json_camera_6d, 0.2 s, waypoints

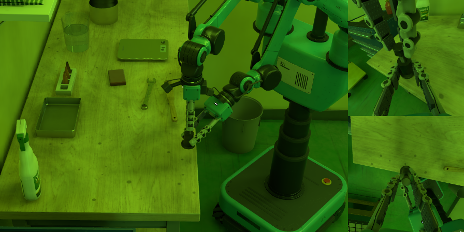R 51 16 1807, -2 79 61, -1 -61 79, 34. L 55 69 1855, -69 71 -13, -63 -49 61, 30. Camera 1275, 2 -79 -61
{"right": {"position": [0.051, 0.016, 1.807], "rotation": [-1.000, -0.009, -0.021, -0.011, -0.614, 0.789], "gripper": 0.034}, "left": {"position": [0.055, 0.069, 1.855], "rotation": [-0.367, -0.503, -0.782, -0.625, -0.489, 0.608], "gripper": 0.030}}

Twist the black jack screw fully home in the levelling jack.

{"right": {"position": [0.052, 0.016, 1.807], "rotation": [-0.812, 0.344, -0.471, -0.583, -0.504, 0.637], "gripper": 0.034}, "left": {"position": [0.055, 0.068, 1.854], "rotation": [-0.375, -0.499, -0.782, -0.624, -0.488, 0.610], "gripper": 0.020}}
